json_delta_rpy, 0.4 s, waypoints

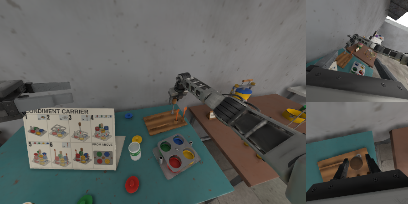R 670 -303 132, 34 1 -94, 4 -100 0, 51. L 386 142 432, 40 -90 -19, -89 -43 16, 110. Base. Camera 125 -20 560, 78 -18 -60, -23 -97 0

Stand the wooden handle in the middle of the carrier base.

{"right": {"rotation": {"roll": 0.0, "pitch": -0.1, "yaw": -0.1}, "grip": 0.18}, "base": {"forward": -0.1, "left": 0.0, "turn_left": 0.0}}
